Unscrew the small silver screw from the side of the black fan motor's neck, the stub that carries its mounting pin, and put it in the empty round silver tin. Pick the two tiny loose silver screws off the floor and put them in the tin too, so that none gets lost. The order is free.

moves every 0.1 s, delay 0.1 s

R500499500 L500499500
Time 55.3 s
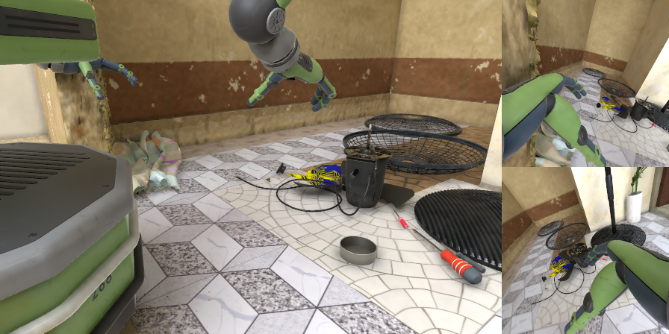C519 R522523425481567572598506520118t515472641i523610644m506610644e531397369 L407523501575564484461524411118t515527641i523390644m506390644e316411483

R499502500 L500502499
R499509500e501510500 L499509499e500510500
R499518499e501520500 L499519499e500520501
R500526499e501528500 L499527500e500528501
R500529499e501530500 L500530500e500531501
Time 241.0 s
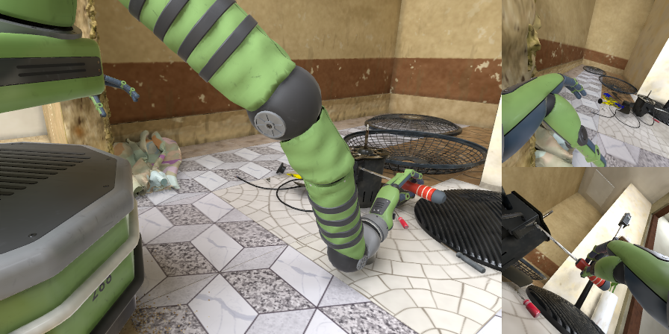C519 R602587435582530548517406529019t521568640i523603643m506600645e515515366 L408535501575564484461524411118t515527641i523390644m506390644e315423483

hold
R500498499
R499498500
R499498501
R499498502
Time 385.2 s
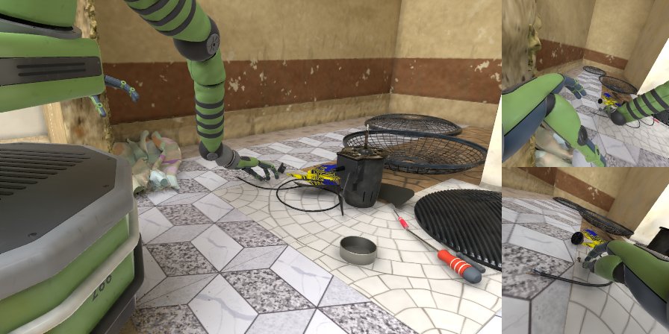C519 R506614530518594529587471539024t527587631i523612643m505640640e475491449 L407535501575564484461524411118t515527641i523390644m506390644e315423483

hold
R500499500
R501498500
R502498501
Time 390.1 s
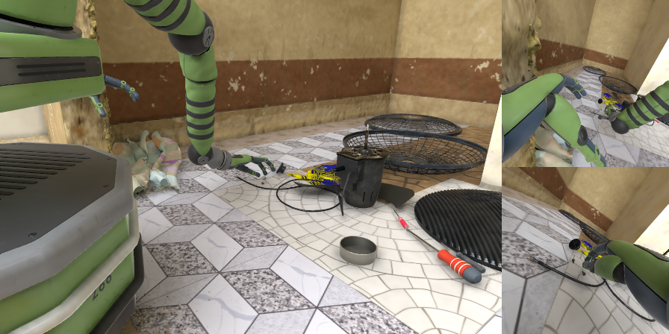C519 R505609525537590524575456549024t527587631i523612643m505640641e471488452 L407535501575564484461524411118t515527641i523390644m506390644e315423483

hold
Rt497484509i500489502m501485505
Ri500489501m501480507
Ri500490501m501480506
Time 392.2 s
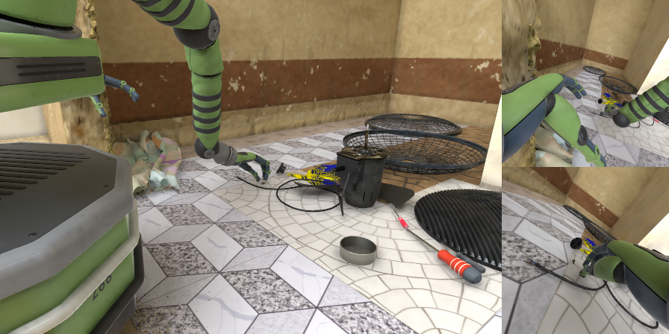C519 R508608526529594520576465554009t524569640i523596644m506589644e474484452 L407535501575564484461524411118t515527641i523390644m506390644e315423483

R521486512486492518500
R520486512487493518500
R515488511490493515500
R512490509493495511500
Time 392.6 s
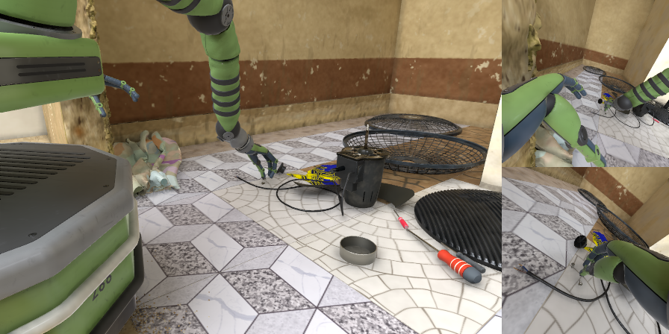C519 R513605529511599507576488563009t524569640i523596644m506589644e482477452 L407535501575564484461524411118t515527641i523390644m506390644e315423483

hold
hold
hold
hold
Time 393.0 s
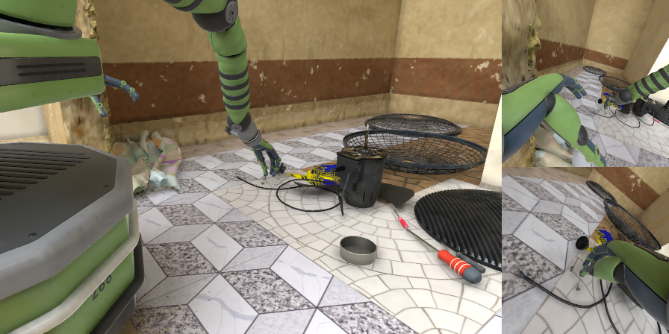C519 R515603531503600502575496567009t524569640i523596644m506589644e485475451 L407535501575564484461524411118t515527641i523390644m506390644e315423483

hold
hold
Rt495468506i500482500m500486500
Rt495463506i503484501m501489502
Rt496467504i503486501m501489502
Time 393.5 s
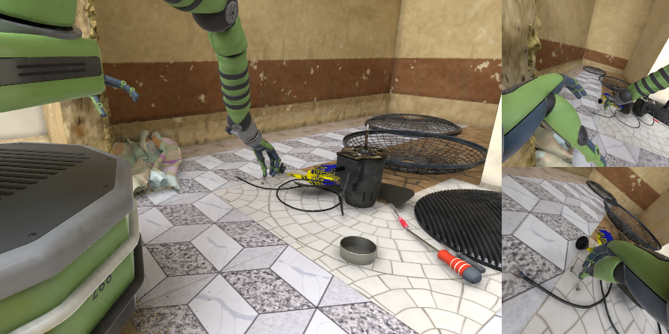C519 R515603531503600502575496566016t522554644i523587644m506582644e485475451 L407535501575564484461524411118t515527641i523390644m506390644e315423483

Rt498485501i502488501m500489501
Ri499488501m499487500
Ri498487500m499487499
Ri498486499m500488498
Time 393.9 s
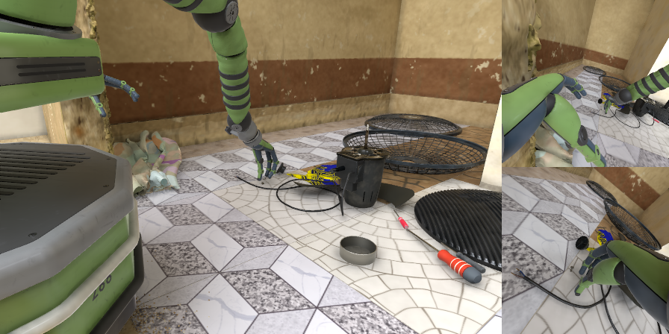C519 R515603531503600502575496566024t519530646i525571646m506567645e485475451 L407535501575564484461524411118t515527641i523390644m506390644e315423483

Ri498489498
hold
hold
Rt500499500i500493500m500492500
Rm500491500
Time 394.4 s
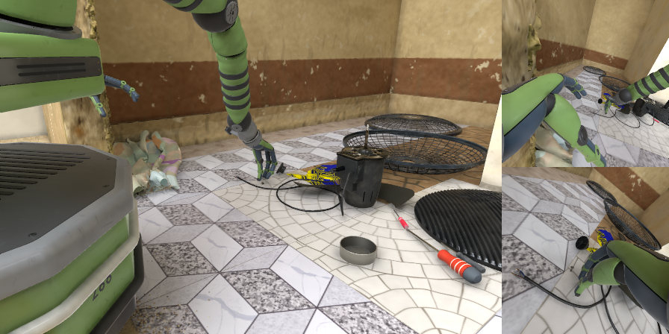C519 R515603531503600502575496566013t519530646i523558644m507558643e485475451 L407535501575564484461524411118t515527641i523390644m506390644e315423483

hold
Rt500499500
hold
hold
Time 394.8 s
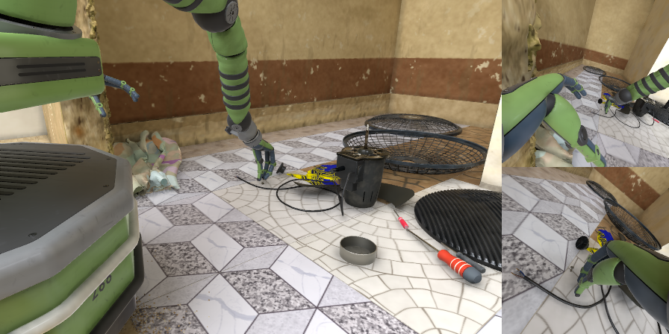C519 R515603531503600502575496566006t519529646i523552644m507549643e485475451 L407535501575564484461524411118t515527641i523390644m506390644e315423483

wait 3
R500499500499499502500
R501500500498498504500
R502501500497496507500
R503502500495494510500
R502503501495493512500
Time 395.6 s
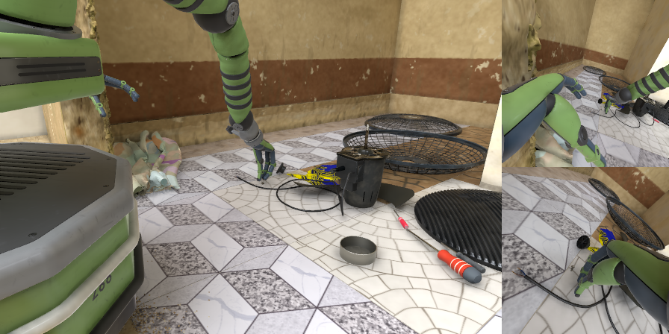C519 R515604531500600501574500568007t519529646i523552644m507549643e486476450 L407535501575564484461524411118t515527641i523390644m506390644e315423483

R502503503495492513500
R503502503496493512500
R503501502496494510500
R503502500497496507500
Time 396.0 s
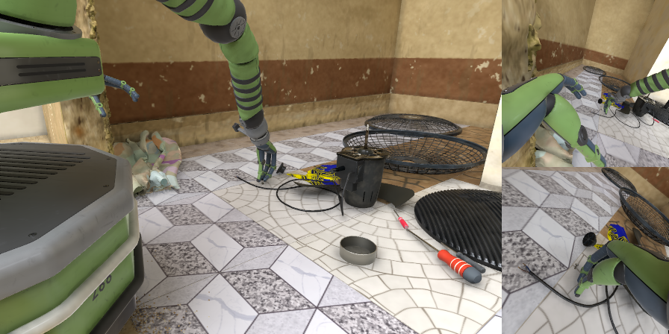C519 R515605531487599495568513572007t519529646i523552644m507549643e490483445 L407535501575564484461524411118t515527641i523390644m506390644e315423483

R502504498
R501505498
R501505498500499501500
R500503500
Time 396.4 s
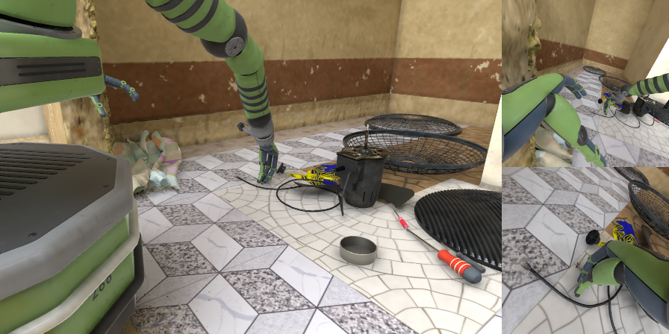C519 R516606531481598491564519574007t519529646i523552644m507549643e490489442 L407535501575564484461524411118t515527641i523390644m506390644e315423483

hold
hold
R500499500
hold
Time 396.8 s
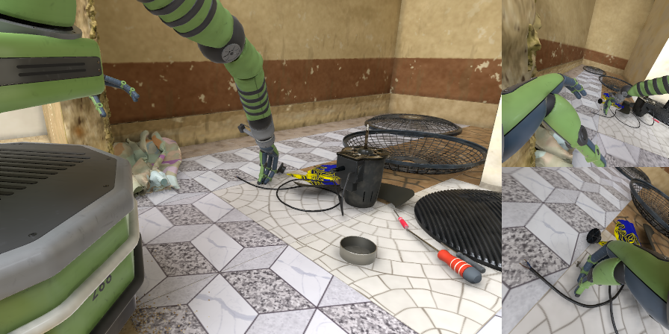C519 R516608531481598491564519575007t519529646i523552644m507549643e489491442 L408535501575564484461524411118t515527641i523390644m506390644e315423483

hold
hold
hold
R499499499
hold
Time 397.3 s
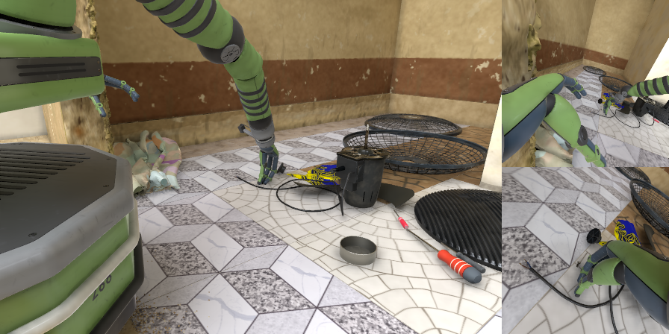C519 R516608531481598491564519575007t519529646i523552644m507549643e489492442 L407535501575564484461524411118t515527641i523390644m506390644e315423483

hold
hold
Ri501499500
hold
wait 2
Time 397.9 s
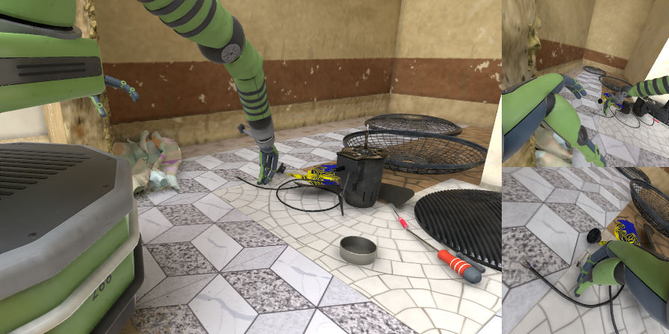C519 R516608531481598491564519575006t519529646i524551644m507549643e489492442 L407535501575564484461524411118t515527641i523390644m506390644e315423483

Rt501508500i499501500
hold
hold
Rt500505499
Rt500505499m499499500
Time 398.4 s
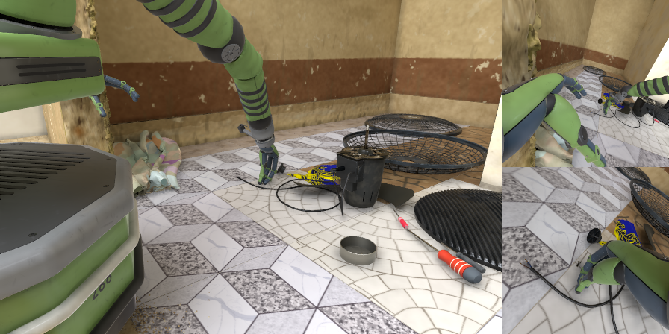C519 R516608531481598491564519575000t519535646i523552644m507549643e489492442 L407535501575564484461524411118t515527641i523390644m506390644e315423483

hold
Rt500506499i501500500m499498500
Ri501499500
Ri500498500m501498500
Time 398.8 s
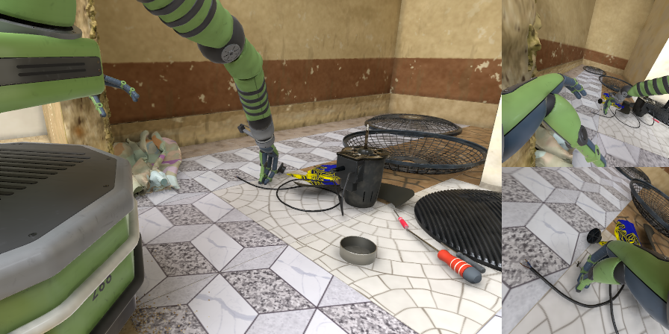C519 R516608531481598491564519575000t520538646i523552644m506548644e489492442 L407535501575564484461524411118t515527641i523390644m506390644e315423483

Rt499503500m501499500
hold
Rt500498501m500502500
hold
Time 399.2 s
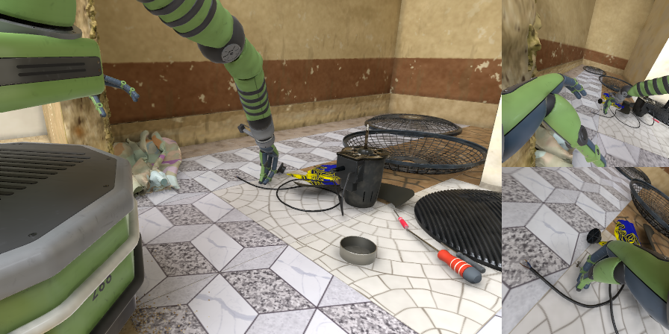C519 R516608531481598491564519575000t520539646i524552644m506547644e489492442 L407535501575564484461524411118t515527641i523390644m506390644e315423483

Rt500497501
Rm500503501
R499498499t499500501
R499497499t499502500
